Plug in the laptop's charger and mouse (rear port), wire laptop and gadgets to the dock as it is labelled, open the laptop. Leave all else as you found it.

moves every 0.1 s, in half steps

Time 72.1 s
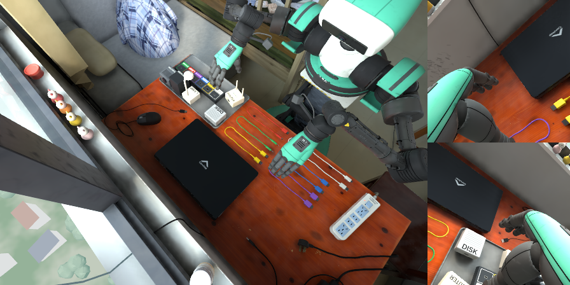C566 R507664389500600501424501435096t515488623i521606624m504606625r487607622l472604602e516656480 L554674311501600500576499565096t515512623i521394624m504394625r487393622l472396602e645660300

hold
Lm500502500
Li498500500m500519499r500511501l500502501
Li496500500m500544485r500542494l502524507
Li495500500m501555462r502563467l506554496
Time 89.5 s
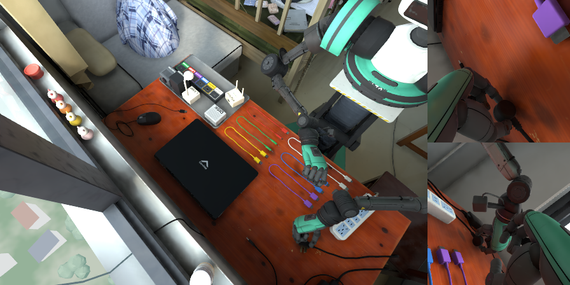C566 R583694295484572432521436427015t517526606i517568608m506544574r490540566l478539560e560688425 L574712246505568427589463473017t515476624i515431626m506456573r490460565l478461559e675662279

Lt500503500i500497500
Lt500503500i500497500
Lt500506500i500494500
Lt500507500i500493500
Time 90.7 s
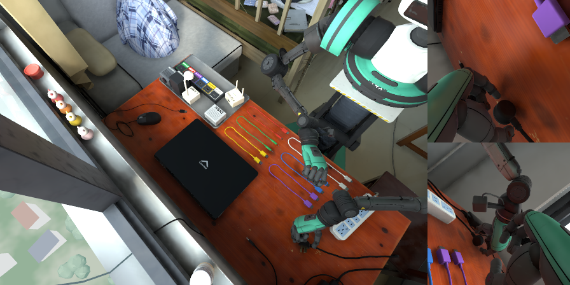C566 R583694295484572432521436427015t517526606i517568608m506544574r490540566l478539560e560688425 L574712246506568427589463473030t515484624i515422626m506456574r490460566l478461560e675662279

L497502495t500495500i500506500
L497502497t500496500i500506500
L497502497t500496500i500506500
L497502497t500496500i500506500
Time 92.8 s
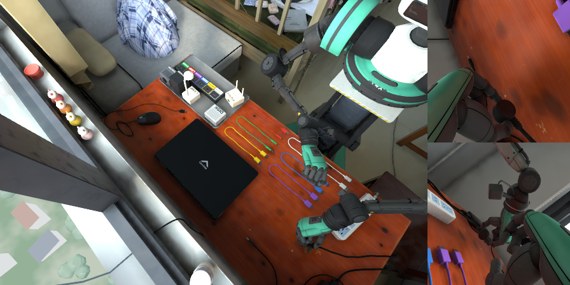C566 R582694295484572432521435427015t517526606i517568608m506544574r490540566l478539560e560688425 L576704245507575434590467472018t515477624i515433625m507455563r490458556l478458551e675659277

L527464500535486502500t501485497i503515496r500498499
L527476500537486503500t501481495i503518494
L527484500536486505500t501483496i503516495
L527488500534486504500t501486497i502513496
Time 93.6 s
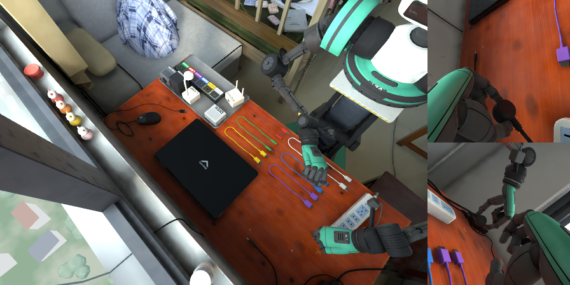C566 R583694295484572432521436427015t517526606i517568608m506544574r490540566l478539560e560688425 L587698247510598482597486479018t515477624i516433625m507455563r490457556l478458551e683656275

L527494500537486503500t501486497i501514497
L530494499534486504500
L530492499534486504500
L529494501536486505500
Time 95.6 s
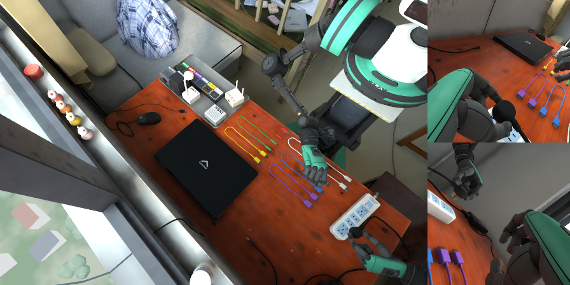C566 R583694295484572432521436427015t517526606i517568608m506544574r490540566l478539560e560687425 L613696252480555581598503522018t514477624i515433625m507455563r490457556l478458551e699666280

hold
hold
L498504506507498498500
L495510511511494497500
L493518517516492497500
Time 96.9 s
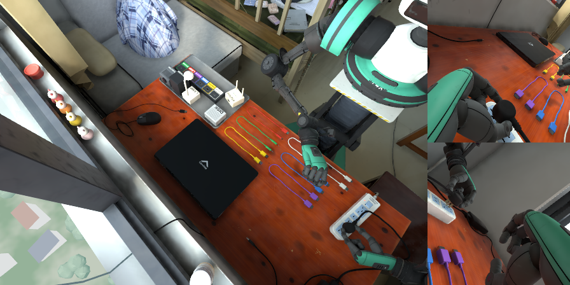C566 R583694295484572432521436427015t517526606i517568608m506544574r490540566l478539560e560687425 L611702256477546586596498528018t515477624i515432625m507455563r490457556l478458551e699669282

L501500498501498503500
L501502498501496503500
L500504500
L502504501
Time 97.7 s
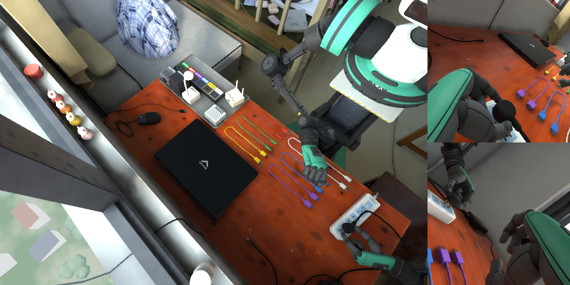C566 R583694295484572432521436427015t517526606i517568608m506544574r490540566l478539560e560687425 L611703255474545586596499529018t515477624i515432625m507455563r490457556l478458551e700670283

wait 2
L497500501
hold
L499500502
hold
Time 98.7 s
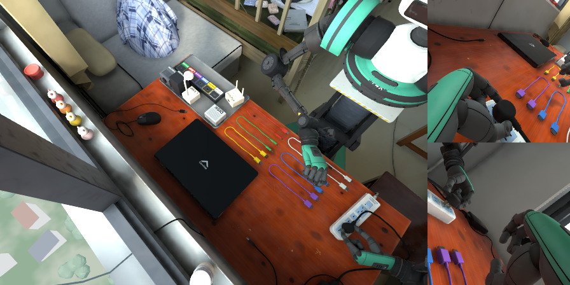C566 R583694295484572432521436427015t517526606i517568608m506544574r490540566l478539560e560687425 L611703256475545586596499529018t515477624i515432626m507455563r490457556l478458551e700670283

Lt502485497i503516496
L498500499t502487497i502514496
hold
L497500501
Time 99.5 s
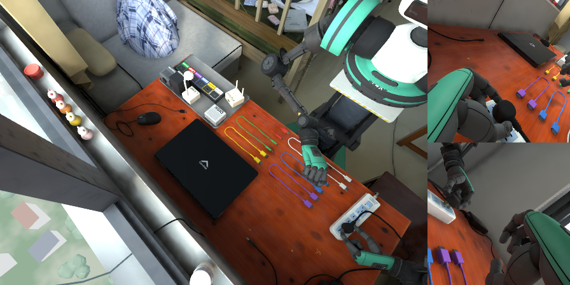C566 R583694295484572432521436427015t517526606i517568608m506544574r490540566l478539560e560687425 L611704256475545586596499529018t515477624i515433625m507455563r490457556l478458551e700670283

L500504500
L500506500
L502508501
L500508500
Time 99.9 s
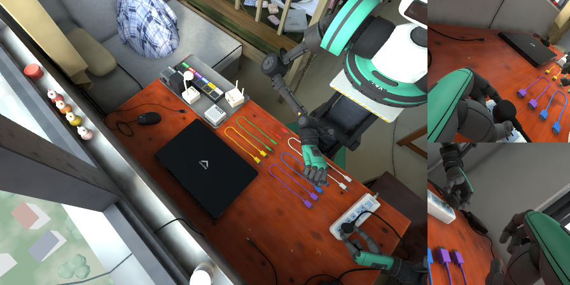C566 R583694295484572432521436427015t517526606i517568608m506544574r490540566l478539560e560687425 L611704255475545586596499529019t516478624i515433625m507455563r490457556l478458551e699670283

L500508500t501483496i503516495
L499508502500500500500t501480495i503520494
L501510503t501477493i504522492
L501510503t501474492i503525491
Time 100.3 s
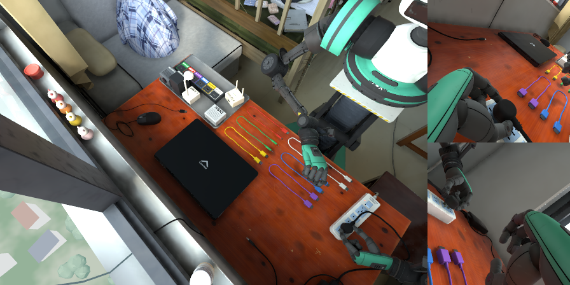C566 R583694295484572432521436427015t517526606i517568608m506544574r490540566l478539560e560687425 L611705255474545586596499529018t516477624i516433625m507455563r490457556l478458551e698671283

L499512502t501471491i504528489
L499512502t501470490i504530488
L501514503
L499512502i501529488
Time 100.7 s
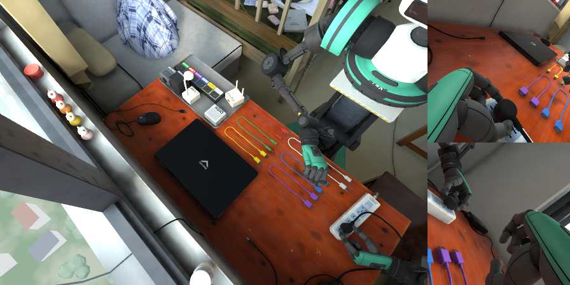C566 R583694295484572432521436427015t517526606i517568608m506544574r490540566l478539560e560687425 L611706255474545586596499529017t517477624i516433625m507455563r490457556l478458551e698671283

L499514502
L501516503
L501516503
L501518503
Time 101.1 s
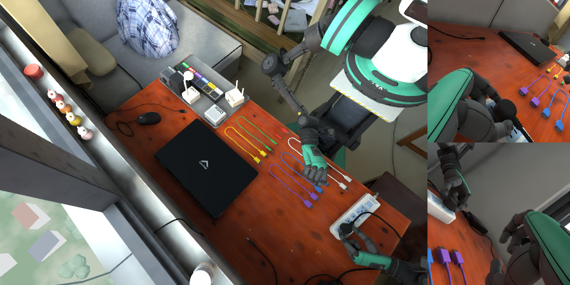C566 R583694295484572432521435427015t517526606i517568608m506544574r490540566l478539560e560687425 L611707255474545586596500529017t517476624i515433625m507455563r490457556l478458551e697671283

L501520503
L501522504
L501522504t498471490
L501524504t500471490
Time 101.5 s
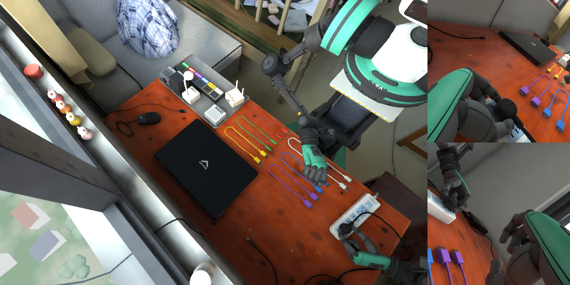C566 R583694295484572432521435427015t517526606i517568608m506544574r490540566l478539560e560687425 L611707255474545586596500529017t519476624i515433625m507455563r490457556l478458551e697672284

L501524504
L499500497500500500500
hold
hold
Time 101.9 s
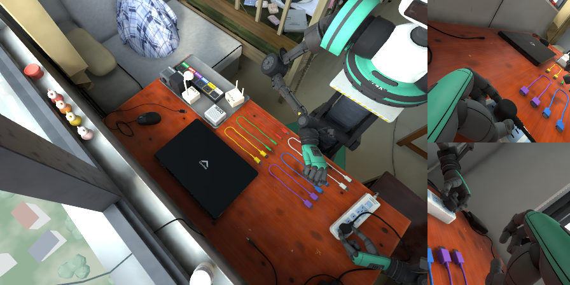C566 R583694295484572432521436427015t517526606i517568608m506544574r490540566l478539560e560688425 L611707255475544586596500528017t519476624i515433625m507455563r490457556l478458551e696672283

L500502500
R500500500
hold
Lt500480495i503520494
Lt500495499i501505499
L500500500t500501500i500499500
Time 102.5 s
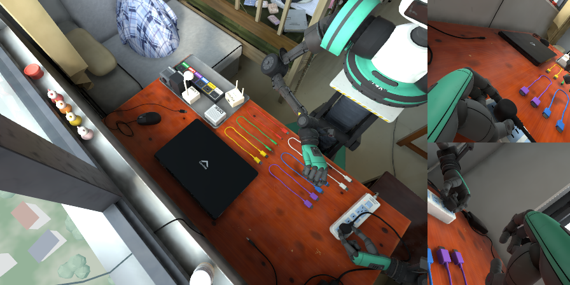C566 R583694295484572432521436427015t517526606i517568608m506544574r490540566l478539560e560687425 L611707255474544586596500529019t519477624i516432626m507455563r490457556l478458551e696672283

Lt500501500i500499500
L500498500t500502500i500499500
L500492500t500502500i500498500
L500486500t499506500i500493500m500501503r500501502l500501501
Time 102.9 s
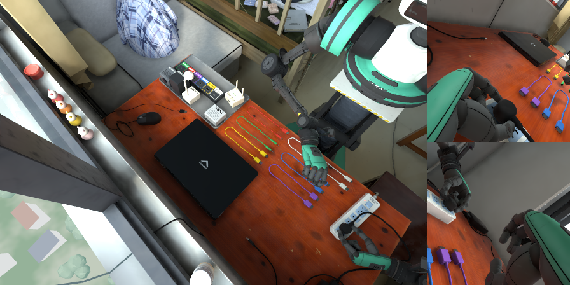C566 R583694295484572432521436427015t517526606i517568608m506544574r490540566l478539560e560687425 L611707255474545586596500529022t518479624i515430626m507455563r490457556l478458551e697672283

L500478500t498507500i500493500m500501507r500503503l501503503
L500474500t497506500m500502507r500501505l500501504
L500474500t498501500m500501507r500501503l500501503
L500476500t499498500m500500505r499499505l500499504
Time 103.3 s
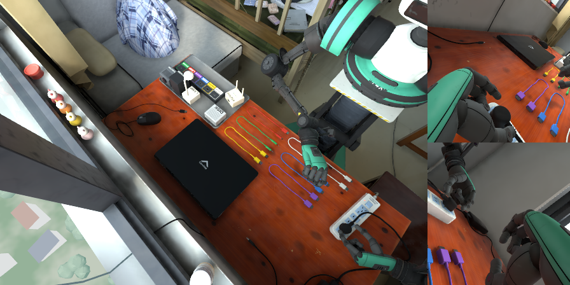C566 R583694295484572432521436427015t517526606i517568608m506544574r490540566l478539560e560687425 L611701255474545586596500529030t515485624i515423626m507457572r490459561l478460555e699670283

L500482500r500501505l501501504
L500486500r500501505l501501504
hold
hold
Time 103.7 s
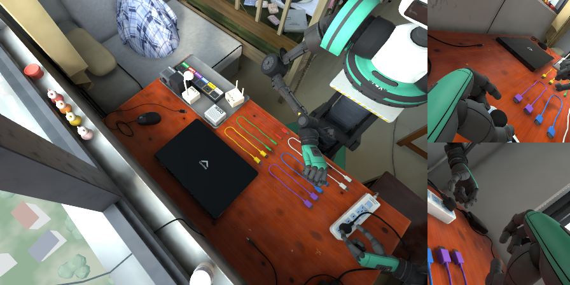C566 R583694295484572432521436427015t517526606i517568608m506544574r490540566l478539560e560687425 L611699255474545586596500529029t516484624i515423626m507456574r490460566l479461559e700670283

hold
L499498502492500498500t500497500i500505499
L499496502483500495500t500495500i500506499
L501496504475500492500t499496500
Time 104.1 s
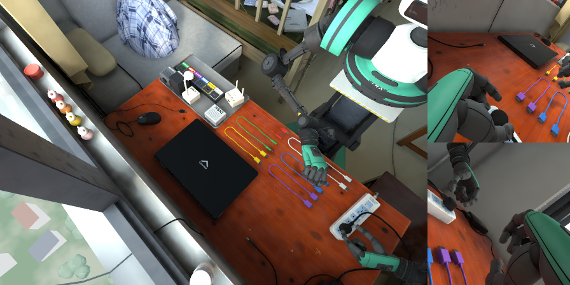C566 R583694295484572432521436427015t517526606i517568608m506544574r490540566l478539560e560687425 L611699255475550583596500529024t516481624i515427625m507456574r490460566l479461559e701669283

L503496505469500492500t499496500i499504500
L503496505465500491500t500497500
L500494506466500489500t500496500i500503500
L500494506468500490500t500496500i500504500
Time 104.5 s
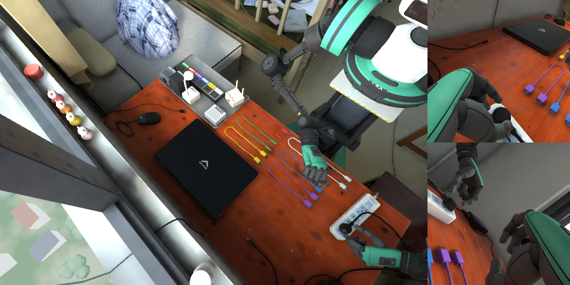C566 R583694295484572432521436427015t517526606i517568608m506544574r490540566l478539560e560687425 L611699256480572567596500529017t515476624i515431625m507456574r490460566l479461559e708665282

L500494506467500492500t500496500e526472496
L501496504473500494500t500496500i500503500
L499496502481500494500t500496500i500504500
L499500502490500497500t500496500
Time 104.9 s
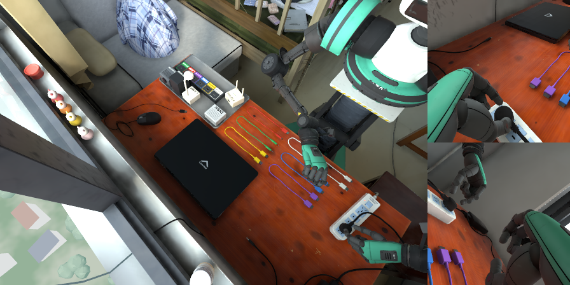C566 R583694295484572432521436427015t517526606i517568608m506544574r490540566l478539560e561687426 L612699256484582554596500528012t515472624i515435625m507456574r490460566l479461559e712660282

Lt500496500i500504500
Lt500496500i501504500
Lt500496500i501504500
Lt500496500i501504500
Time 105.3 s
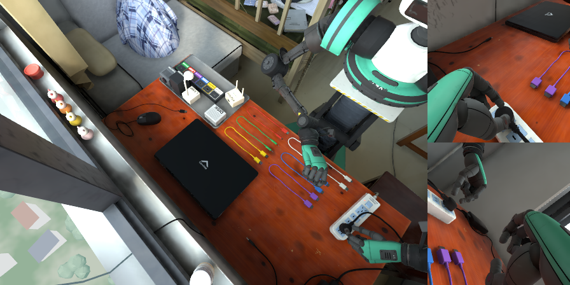C566 R583694295484572432521436427015t517526606i517568608m506544574r490540566l478539560e561687426 L611699256484583553596500528003t515467624i516440625m507456574r490460566l479461559e712660282

Lt500496500i500504500
Lt500496500
Lt500493498i500506498r500500499
Lt500499500i500501500r499500500
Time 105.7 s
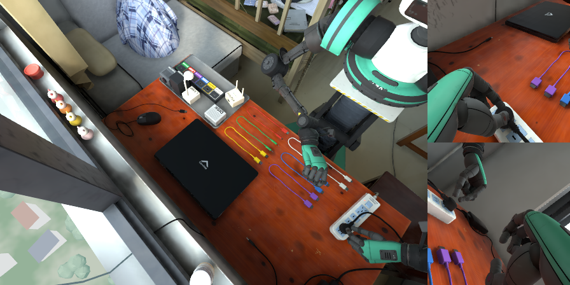C566 R583694295484572432521436427015t517526606i517568608m506544574r490540566l478539560e561687426 L611699256484583553596500528000t515461623i516446624m507456574r490460566l479461559e712660282

L500502500t500493498i501507498r500500499l500500499
L500506500t502485494i503515494m500500497r500500497l500500498
L500506500t500499500i500501500m499500500r501500500l500499500
L500506500t500498500i500501500m500500497r500499498l500499498
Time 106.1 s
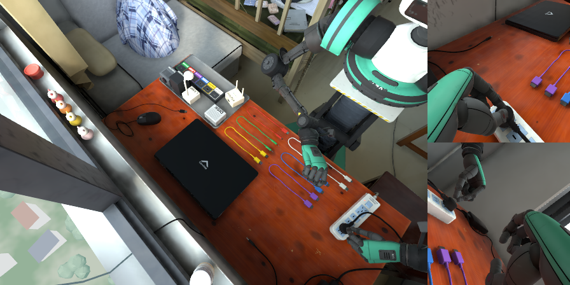C566 R583694295484572432521436427015t517526606i517568608m506544574r490540566l478539560e561687426 L611700256484583553596500528000t516458623i518448624m506456572r490460564l479461558e712661282

L500506500t500502501i499498501m500500502r500500502l500500501
L502506501t499503501i499497501
L501506503
L499508502t499504501
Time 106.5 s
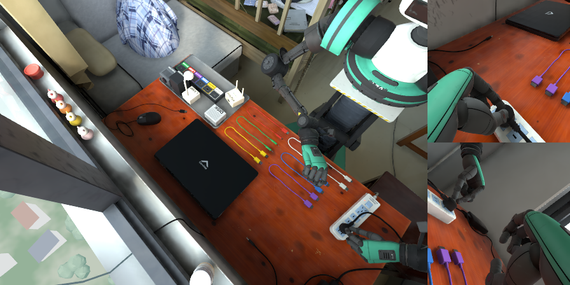C566 R583694295484572432521435427015t517526606i517568608m506544574r490540566l478539560e561687426 L611701256484583553596501529000t516459624i516444626m506457574r490460566l478461559e712661282

L499510502501500498500
L499512502t498505501
L501514503
L501516504t497506502
L501518504t496506502
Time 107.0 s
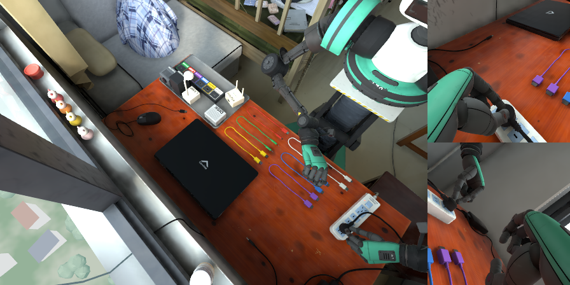C566 R583694295484572432521435427015t517526606i517568608m506544574r490540566l478539560e561687426 L612701256484583553596500529000t518460623i516444626m506456574r490460566l478461559e712661282

L501520504t495507502
L501522504
L498524506t494507501
L498528506t493507501
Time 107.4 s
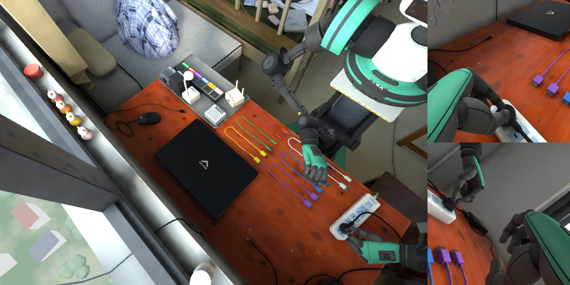C566 R583694295484572432521435427015t517526606i517568608m506544574r490540566l478539560e561687426 L612701255483583553596501529000t518461624i516445625m506456574r490460566l478461559e712661282

L501530504t492507501
L501532504
L501530504t491506502
L501528504i499496501
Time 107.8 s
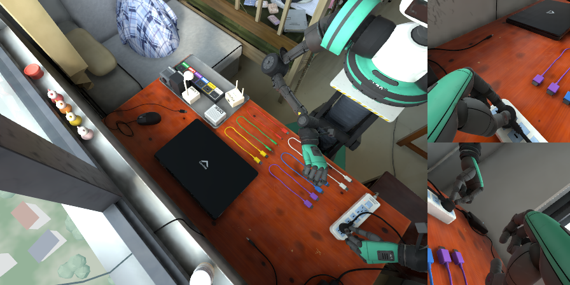C566 R583694295484572432521435427015t517526606i517568608m506544574r490540566l478539560e561687426 L611702255483583553596501529000t518463624i516446625m506456574r490460566l478461559e711662282

L501532504t490506501
L500534506t489506500
L500536506t488506500i499496501
L500540506t487506500
L502542507i499495501
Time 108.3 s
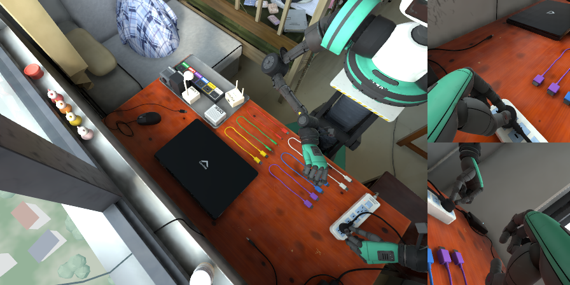C566 R583694295484572432521435427015t517526606i517568608m506544574r490540566l478539560e561687426 L611702255483583553596501529000t519463625i516446625m506456574r490460566l478461559e711662282

L502544507t486505500i499494502
L500546506t485505500
L500548506t493498499i500501500
L497504495500500500500t496491497i501506498m500500497r500500498l501500498
Lt497486496i501510496r500500497
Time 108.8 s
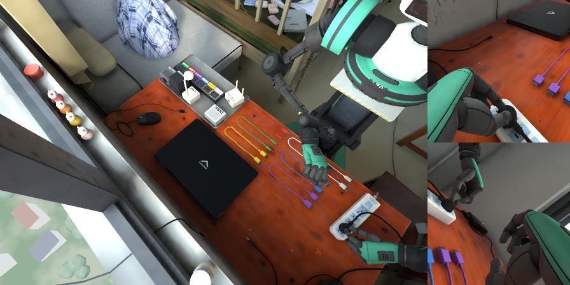C566 R583694295484572432521435427015t517526606i517568608m506544574r490540566l478539560e561687426 L611702255483583553596501529000t518462624i517447625m506456573r490460566l479461559e711662282

R497502495 Lt498488496m500500497l501499497
L501504503500500500500m500500497r500500497
Lt499490496m500500497r500500497l501500498
Lm500500497r500500497l500500498
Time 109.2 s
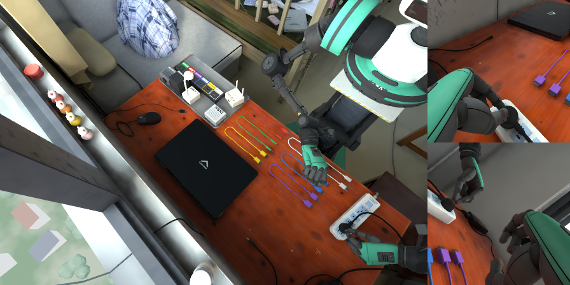C566 R583694295484572432521435427015t517526606i517568608m506544574r490540566l478539560e561687426 L611702255483583553596501529000t517458623i517448624m506456569r490460562l479460556e711662282

L500496500t498508501i499493501m500499503r500500502l500500502
L500462500t498514501i498488501l500500503
L500432500t499517501i499484501r500500503
L500446500m500500502r500500502l500500502
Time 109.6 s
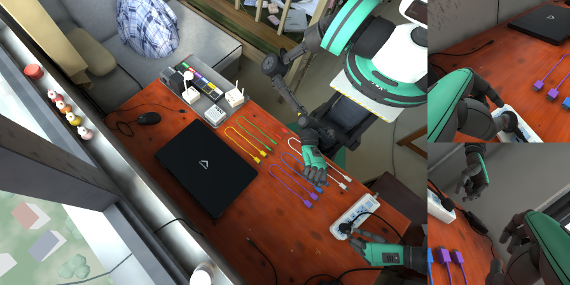C566 R583694295484572432521436427015t517526606i517568608m506544574r490540566l478539560e561687426 L611697254483583553596501529004t515467624i516440625m507455572r490460563l479460557e712660281

Li500494500r500500502l500500502
hold
L500500500m500501501
Li500499500
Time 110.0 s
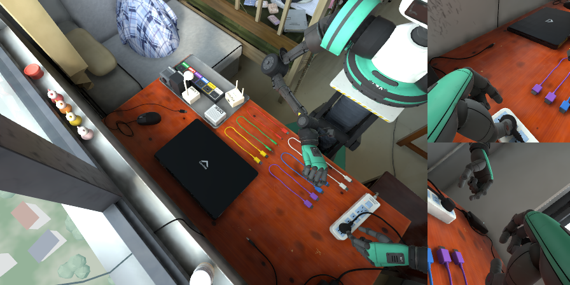C566 R583694295484572432521436427015t517526606i517568608m506544574r490540566l478539560e561687426 L611693255483583553596501529017t515476624i515431625m507456574r491460566l479461559e712659281

Lt499505501i499493501
Lt500516502i499481502
Lt500528501i500471500
Lt500530498i500472497
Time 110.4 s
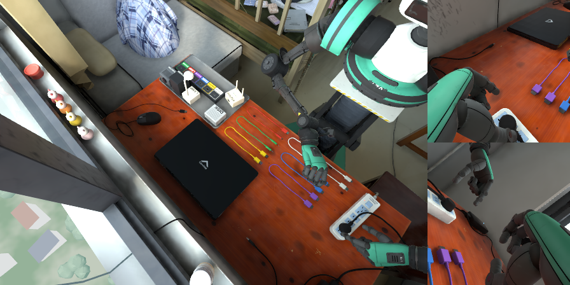C566 R583694295484572432521436427015t517526606i517568608m506544574r490540566l478539560e561687426 L611692255483583553596501529051t515497626i515406627m507456574r491460566l479460559e712659281

Lt500521496
hold
Lt500504499
hold
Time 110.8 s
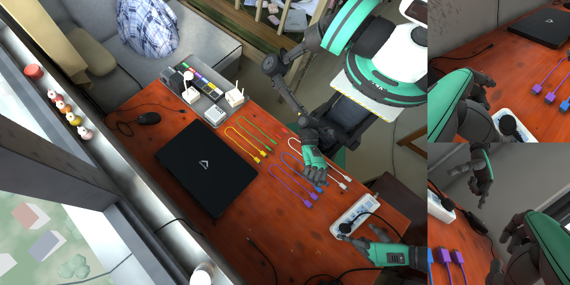C566 R583694295484572432521436427015t517526606i517568608m506544574r490540566l478539560e561687426 L611692255483583553596501529072t515512623i515395624m507456574r491460566l479460559e712659281

hold
Ri500501501
Rt501496507i499507509m500500508r500499503
Rt501483516i499519517m499508529r500498518l501497510
Rt500471517i502531515m498535546r497519546l500505533
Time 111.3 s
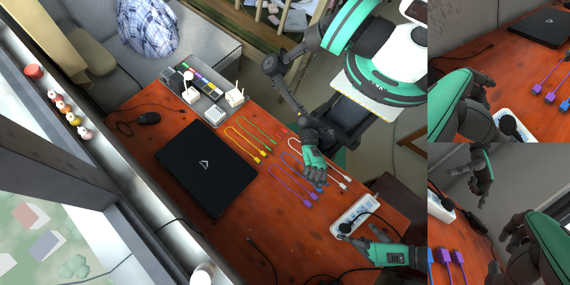C566 R583694295484572432521436427025t518521615i516577618m506544586r490538572l479538562e561687426 L611693255483583553596501529071t515512623i515395624m507456574r491460566l479460559e712659281

Rt500468509i504526507m498560540r496557551l496534547
Rt498479501i502516499m499553520r496561535l491563532
Rt498489498i503506498m500528502r500547509
Rt498496499m500510499r501518498l498530496
